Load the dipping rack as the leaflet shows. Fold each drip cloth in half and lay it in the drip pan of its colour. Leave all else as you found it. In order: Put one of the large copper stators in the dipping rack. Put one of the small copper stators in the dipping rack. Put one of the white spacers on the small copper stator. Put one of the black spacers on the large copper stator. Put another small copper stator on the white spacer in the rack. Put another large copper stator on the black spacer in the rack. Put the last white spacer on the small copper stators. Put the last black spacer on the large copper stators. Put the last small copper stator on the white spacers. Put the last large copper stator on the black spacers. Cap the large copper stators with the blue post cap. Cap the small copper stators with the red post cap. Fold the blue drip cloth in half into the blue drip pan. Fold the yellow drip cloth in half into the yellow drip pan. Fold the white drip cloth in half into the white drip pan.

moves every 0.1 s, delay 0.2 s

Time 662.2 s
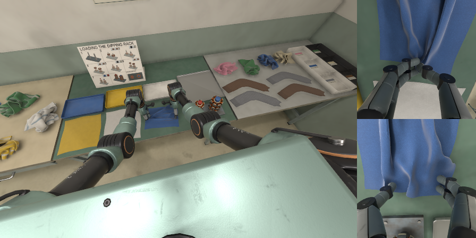C562 R491687368494600499476500597083t500449646i512550647m488549647e526604300 L444686357507600502523500403000t500508644i512499646m488499645e444606279

hold
Rt500506500i500497500m500496500
R500498498499500500500i500496500m500495500
R500497497498500499500t500509500i500492500m500492500
R501498496496500499500t500509500i500489500m500488500
R501499495494500499500i500489500m500488500
R501499496495500499500t500503500i500490500m500495500
R501500497497500499500t500504500i500495500m500495500
Rt500505500i500497500
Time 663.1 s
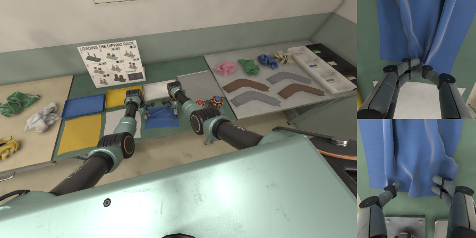C562 R492687367496600492476507597059t500461646i512538647m488537647e525598305 L444686357507600502523500403000t500508644i512499646m488499645e444606279

R501500496i500498500
Rt500505499i500494499m500495499
Rt500507499i500491499m500492499
R501501496t500504499i500495499m500494499
R500501498t500498500i500503500m500500501
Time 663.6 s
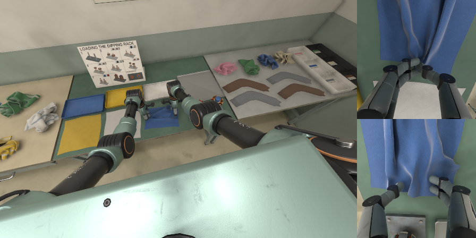C562 R491687367496600491476508597050t500466645i512532647m488535646e525597307 L444686357507600502523500403000t500508644i512499646m488499645e444606279

Rt500489501i500512501m500508501
R500500497t500494501i500506501m500503501
R500500498t500489500i500511500m500514501
Rt500498500i500505500m500510501
R499500499501499501500t500490500i500516500m500521501
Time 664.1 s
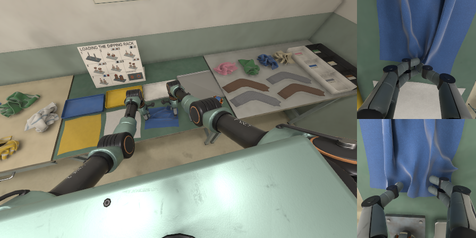C561 R491687368496600491476508597054t500462646i512534647m488532646e524593310 L444686357507600502523500403000t500508644i512499646m488499645e444606279

R499499499t500499500i500509500m500516501
R500499499t500491500i500517499m500526499
R500500500500500500500t500499500i500509500m500521500
R500499501t500490500i500508500m500529498
R500499500t500496500i500499500m500524498
